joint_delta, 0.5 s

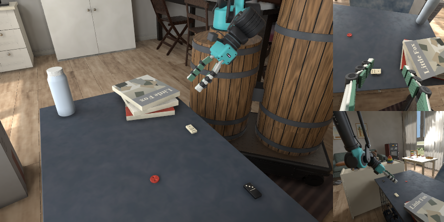R joints -102 41 159 -41 77 -105, 248 570 197, 58 36 -73, 53 -84 1, 74. Camera 89 1315 545, 29 -80 -53, -94 -33 -3

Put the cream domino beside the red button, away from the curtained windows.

R570546485708481301500
